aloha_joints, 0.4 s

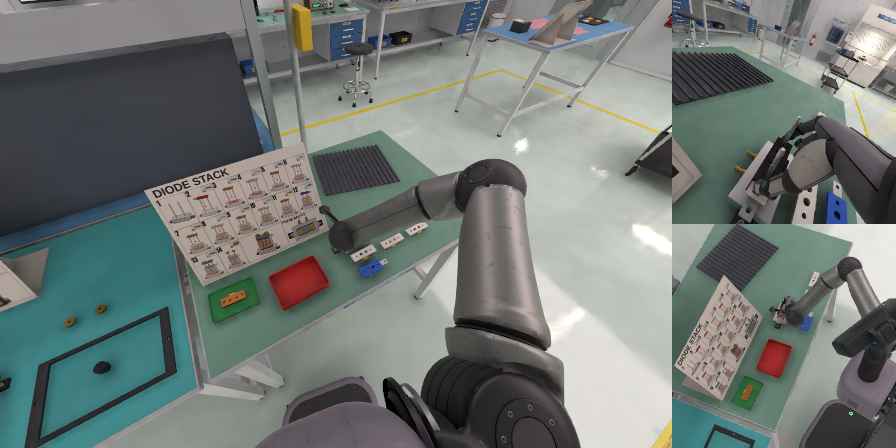R joints 106 38 38 109 46 73 -4, 528 -213 74, 46 10 -88, 20 -98 -1, 42, tips 13 1 105, 13 74 106, 6 37 53, -9 36 47. Torso joints 807. Base. Head -18 52. Camera 123 -25 672, 58 -19 -79, -31 -95 0
[1.856, 0.668, 0.671, 1.897, 0.808, 1.267, -0.077, 0.52, 0.013, 0.001, 0.105, 0.013, 0.074, 0.106, 0.006, 0.037, 0.053, -0.009, 0.036, 0.047, 0.807, 0.000, 0.000, 0.000, -0.315, 0.908]

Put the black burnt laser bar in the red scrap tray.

[1.879, 0.695, 0.692, 1.920, 0.820, 1.287, -0.108, 0.33, 0.013, 0.019, 0.105, 0.014, 0.057, 0.105, 0.006, 0.037, 0.054, -0.009, 0.035, 0.048, 0.806, 0.000, 0.000, 0.000, -0.314, 0.905]
